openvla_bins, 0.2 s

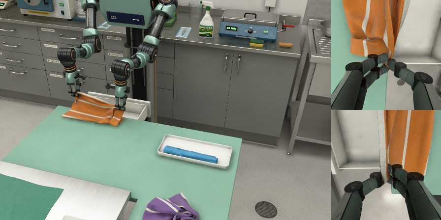R -466 -84 1844, 6 80 60, -28 59 -75, 0, tips 0 -3 144, 12 1 146, -12 3 148. L -220 -12 1780, -4 79 61, 28 -58 76, 0, tips 0 12 145, 12 -4 146, -12 -1 147. Base. Camera 1884, 1 -84 -55

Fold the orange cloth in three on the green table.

126 124 116 121 127 130 0 128 128 128 128 128 128 128 128 128 127 124 120 124 127 129 0 128 128 128 128 128 128 128 128 128 128 128 128
